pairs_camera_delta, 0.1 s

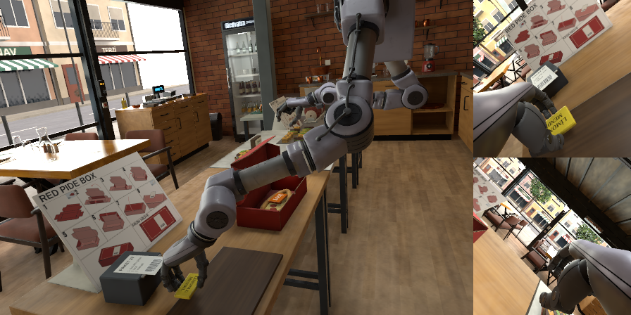R 217 -161 1520, -38 79 47, -89 -45 5, 40, tips 15 20 124, 23 74 125, 5 74 125, -11 40 66, -27 37 59. L -110 289 796, 11 96 27, 93 -1 -36, 37, tips 14 -21 124, 23 -72 125, 5 -73 125, -13 -71 121, -32 -68 109. Base. Camera 1339, -11 -96 -27

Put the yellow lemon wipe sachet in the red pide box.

R: position x=+0 y=+0 z=+0 grip=+1 thumb thumb_x=+0 thumb_y=+0 thumb_z=+0 ring ring_x=+0 ring_y=+0 ring_z=-1 little little_x=+0 little_y=+0 little_z=+0 | L: position x=-4 y=-38 z=-11 rotation rx=+0.2 ry=+0.0 rz=-0.1 grip=-15 thumb thumb_x=+1 thumb_y=-8 thumb_z=-1 index index_x=-1 index_y=+5 index_z=-1 middle middle_x=+0 middle_y=+2 middle_z=+0 ring ring_x=+0 ring_y=+1 ring_z=+0 little little_x=-1 little_y=+0 little_z=+0 | base forward=+0 left=+0 turn_left=+0.0
